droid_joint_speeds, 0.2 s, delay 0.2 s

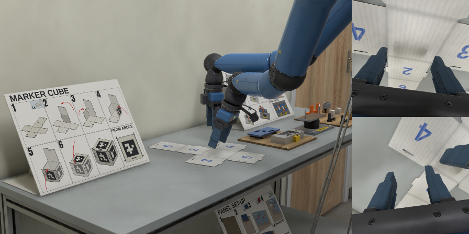R joints -8 32 56 0 -87 -43, 613 -140 81, 0 0 -100, -77 63 0, 50. L joints -37 22 62 -15 -70 48, 545 -63 44, 34 5 -94, -14 99 0, 75. Torso joints 831. Base. Camera -357 1412 496, 58 -79 -21, -81 -59 0

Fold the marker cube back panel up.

[-0.07, -0.03, -0.02, 0.00, 0.05, -0.49, 0.47, 0.00, 0.11, -0.43, -0.03, 0.31, 0.09, 0.20, 0.000, 0.000, 0.000, 0.00]
